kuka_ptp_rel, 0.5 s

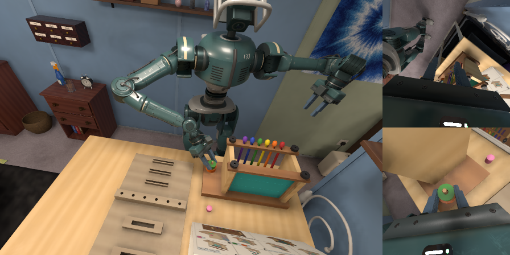R joints 73 54 -106 122 -148 36 48, 433 -101 65, 48 50 -73, 72 -69 0, 36. L joints 101 83 -78 122 112 -100 -41, 334 324 294, 2 -20 -98, 99 11 -1, 39. Torso joints 508. Base. Camera 869 -304 719, -71 15 -69, 12 99 9

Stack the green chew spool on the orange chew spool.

R: PTP_REL {A1 0.12, A2 0.27, A3 0.14, A4 0.39, A5 -0.02, A6 0.01, A7 0.04}
R: GRIP(47.9)
